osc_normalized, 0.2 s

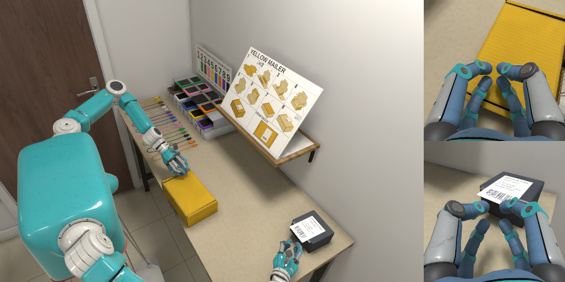R 654 -430 945, 84 53 -14, 30 -65 -70, 22, tips 0 -18 123, 18 0 123, 0 17 123, -18 0 123. L 446 75 966, 38 -73 -57, -42 -69 59, 13, tips 0 13 123, 13 0 123, 0 -13 123, -13 0 123. Base. Camera 152 -762 1900, 35 67 -65, 89 -46 0

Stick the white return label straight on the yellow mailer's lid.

[0.000, 0.000, 0.000, 0.000, 0.000, 0.000, 0.65, 0.000, 0.000, 0.000, 0.000, 0.000, 0.000, 0.000, 0.000, 0.000, 0.000, 0.000, 0.000, 0.000, 0.000, 0.000, 0.000, 0.000, 0.000, 0.79, 0.000, 0.000, 0.000, 0.000, 0.000, 0.000, 0.000, 0.000, 0.000, 0.000, 0.000, 0.000, 0.000, 0.000, 0.000]
